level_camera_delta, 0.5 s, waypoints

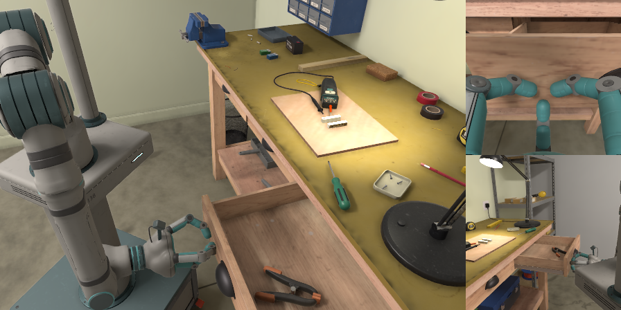R -50 741 587, 94 10 33, 24 50 -83, 23, tips 0 -21 160, 18 11 160, -19 11 160. Camera 765, 0 61 79, 100 0 0

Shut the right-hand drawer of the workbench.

R595500533500500500502t500498502i502500502m500500500
